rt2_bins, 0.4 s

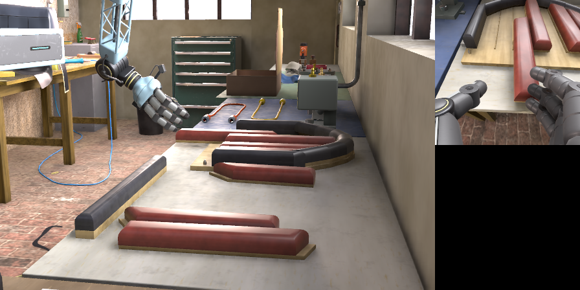R 189 781 85, 79 18 -59, 22 -97 0, 69, tips 0 -47 175, 30 45 178, 0 45 178, -30 45 178. Camera 1007 -845 394, -38 90 -22, 92 39 0

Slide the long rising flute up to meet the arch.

0 174 139 124 128 126 128 138 128 128 128 128 128 128 128 128 128 128 128 128
